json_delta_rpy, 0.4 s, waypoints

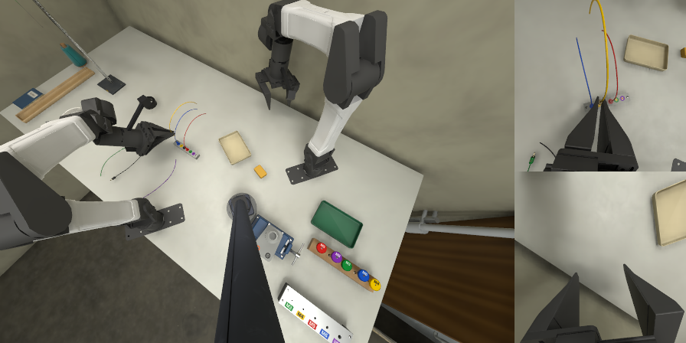R 299 -243 122, -6 5 -100, -1 100 5, 75. L 321 158 102, 19 -58 -79, -97 -24 -5, 6. Camera -107 -18 619, 34 -12 -93, -32 -95 0

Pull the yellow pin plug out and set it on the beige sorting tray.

{"left": {"position": {"x": -9.7, "y": -67.0, "z": 43.9}, "rotation": {"roll": 9.4, "pitch": 0.1, "yaw": -17.8}, "grip": 0.00}}
